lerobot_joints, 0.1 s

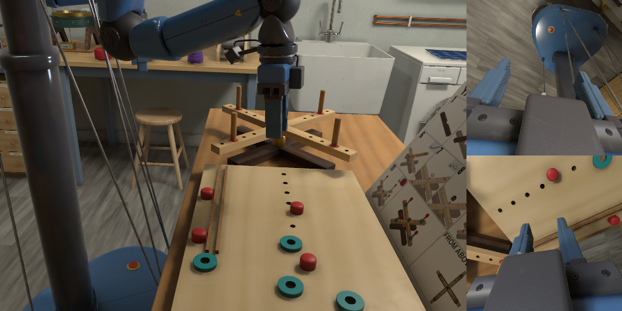R joints 44 -8 119 -1 -107 -2, 303 -436 180, 5 -7 -100, -67 -74 2, 37. L joints -7 -46 141 0 -96 7, 165 205 176, 0 0 -100, 0 -100 0, 94. Torso joints 840. Base. Camera -48 -1035 438, 36 83 -42, 92 -39 3
{"right_j1.pos": 44.0, "right_j2.pos": -7.9, "right_j3.pos": 119.5, "right_j4.pos": -1.0, "right_j5.pos": -107.0, "right_j6.pos": -2.4, "right_grip.pos": 40, "left_j1.pos": -7.1, "left_j2.pos": -45.8, "left_j3.pos": 141.4, "left_j4.pos": 0.0, "left_j5.pos": -95.6, "left_j6.pos": 7.1, "left_grip.pos": 100, "t1.pos": 840.4, "forward.pos": 0.0, "left.pos": 0.0, "turn_left.pos": 0.0}

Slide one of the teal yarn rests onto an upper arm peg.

{"right_j1.pos": 52.2, "right_j2.pos": -4.2, "right_j3.pos": 113.3, "right_j4.pos": -0.6, "right_j5.pos": -103.6, "right_j6.pos": 0.3, "right_grip.pos": 64, "left_j1.pos": -7.6, "left_j2.pos": -45.8, "left_j3.pos": 141.4, "left_j4.pos": 0.0, "left_j5.pos": -95.6, "left_j6.pos": 7.6, "left_grip.pos": 100, "t1.pos": 840.4, "forward.pos": 0.0, "left.pos": 0.2, "turn_left.pos": 0.0}
